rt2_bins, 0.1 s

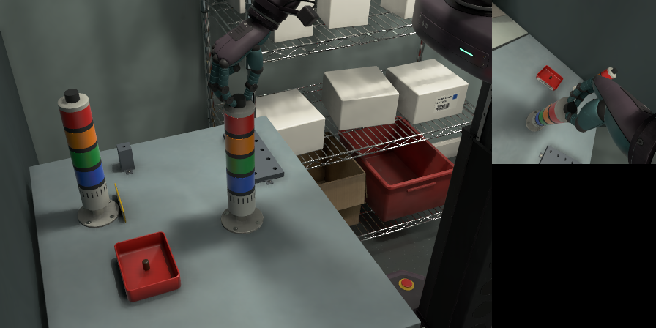R 497 -81 299, 0 0 -100, 100 6 0, 17, tips 15 30 124, 24 62 125, 6 62 124, -10 43 56, -22 41 51. Base. Camera 803 772 833, -28 -75 -60, -93 36 -2

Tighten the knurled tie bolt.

0 128 128 127 128 128 89 251 128 128 128 128 128 128 128 128 128 128 128 128 128 128 128 128 128 128
